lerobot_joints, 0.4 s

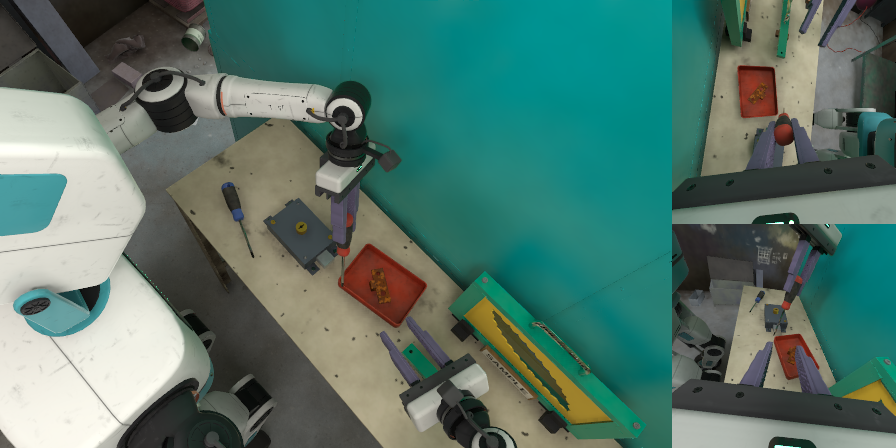R joints 54 99 -69 109 -28 56 -93, 393 -311 192, 29 80 -53, 95 -29 8, 42. L joints 92 -3 -79 56 -72 93 -16, 461 -110 211, -27 -29 -92, -93 -18 33, 28. Torso joints 340. Base. Camera 158 -332 1049, 33 26 -91, 69 -72 4
{"right_j1.pos": 54.3, "right_j2.pos": 98.9, "right_j3.pos": -68.9, "right_j4.pos": 108.7, "right_j5.pos": -28.3, "right_j6.pos": 56.1, "right_j7.pos": -92.8, "right_grip.pos": 33, "left_j1.pos": 91.6, "left_j2.pos": -2.7, "left_j3.pos": -78.8, "left_j4.pos": 55.9, "left_j5.pos": -72.3, "left_j6.pos": 93.1, "left_j7.pos": -16.0, "left_grip.pos": 22, "t1.pos": 340.0, "forward.pos": 0.0, "left.pos": 0.0, "turn_left.pos": 0.0}

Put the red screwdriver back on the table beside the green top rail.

{"right_j1.pos": 54.7, "right_j2.pos": 98.9, "right_j3.pos": -69.0, "right_j4.pos": 105.4, "right_j5.pos": -26.6, "right_j6.pos": 61.0, "right_j7.pos": -96.3, "right_grip.pos": 33, "left_j1.pos": 85.6, "left_j2.pos": -0.5, "left_j3.pos": -75.6, "left_j4.pos": 57.9, "left_j5.pos": -68.1, "left_j6.pos": 86.4, "left_j7.pos": -6.3, "left_grip.pos": 0, "t1.pos": 340.0, "forward.pos": 0.0, "left.pos": 0.0, "turn_left.pos": 0.0}
